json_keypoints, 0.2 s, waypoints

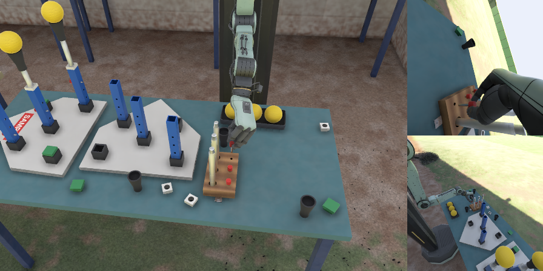R 538 22 117, 26 -41 -88, 85 53 0, 3, tips 19 40 148, 21 72 150, 8 53 77, -14 51 69. Base. Camera 1377 113 991, -69 -16 -71, -19 98 -3
{"arm": {"points": [506.8, 71.1, 222.1, 527.8, 15.9, 117.0, 547.7, 28.4, 117.1], "thumb": [19.4, 39.9, 148.4], "index": [21.4, 71.6, 149.9], "middle": [8.2, 53.3, 76.9], "ring": [-13.6, 50.6, 68.7]}, "base": [0.0, 0.0, 0.000]}

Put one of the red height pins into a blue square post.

{"arm": {"points": [494.9, 55.6, 277.5, 508.9, 8.6, 167.5, 526.8, 17.5, 167.8], "thumb": [20.2, 51.1, 145.2], "index": [23.2, 59.8, 146.0], "middle": [8.2, 53.6, 76.4], "ring": [-13.6, 50.9, 68.0]}}
